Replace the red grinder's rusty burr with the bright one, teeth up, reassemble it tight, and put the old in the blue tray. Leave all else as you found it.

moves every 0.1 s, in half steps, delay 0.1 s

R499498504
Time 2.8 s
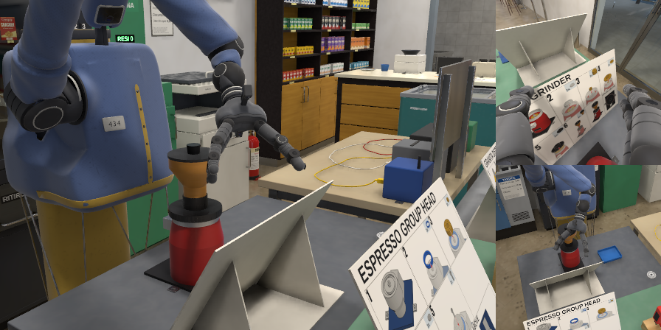C516 R504564484523558422404501473152t500408677i515590678m485590678e420437512

R499494504
R501486502e501492496
R501474502e503482495
R499464504e505470495
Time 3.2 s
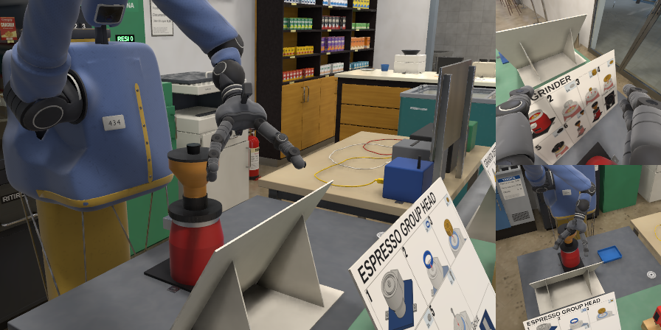C516 R504561484523558422404501473152t500408677i515590678m485590678e420435512

R499458504e503464495
R499448504e497458495
R499444504e493458496
R499448502e497460495
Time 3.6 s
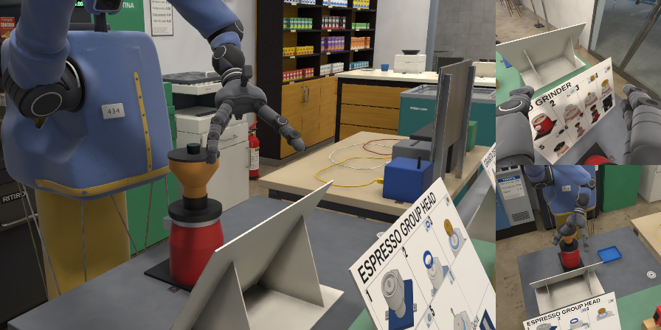C516 R504551484523558422404502473152t500408677i515590678m485590678e419425512

R501454502e503462495
R501454504e503460497
R499456504e503462497
R499456504e502462494
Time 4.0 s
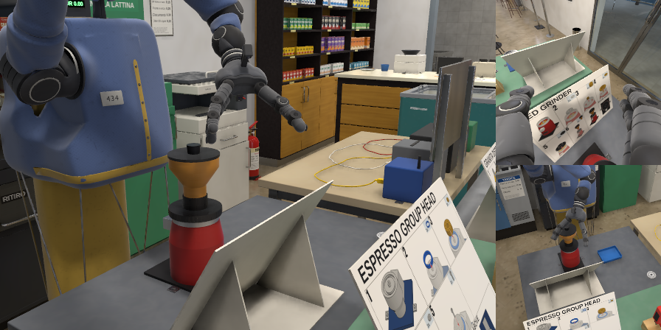C516 R504541484523558422404501473152t500408677i515590678m485590678e419416512

R499456504e502464494
R499458502e503464495
R499458502e503464495
R501456504e503462495
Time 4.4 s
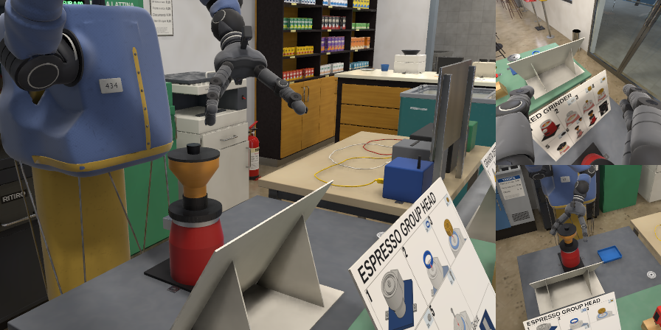C516 R504532483523558422404501473152t500408677i515590678m485590678e419407512

R501452504e501460496
R499452504e501460496
R499454504e502462494
R499458504e503464495
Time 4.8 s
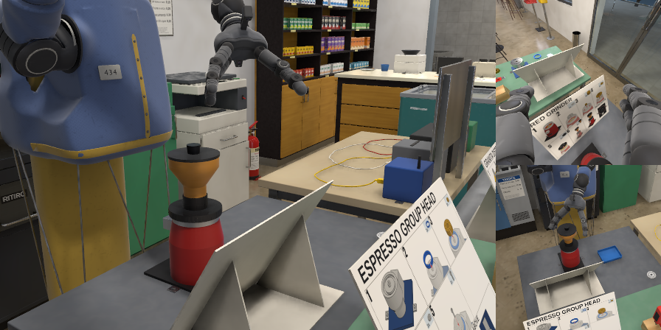C516 R504524484523558422404501473152t500408677i515590678m485590678e418399512

R499458502e503464495
R499458504e503464495
R501462504e505466495
R501472504e510472494
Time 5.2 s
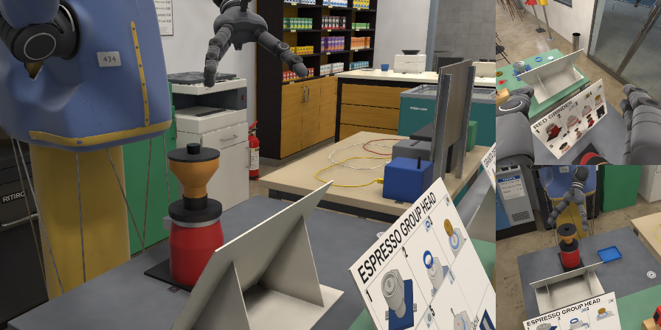C516 R504514484523559422404501473152t500408677i515590678m485590678e419389512

R499482504e508486494
hold
hold
hold
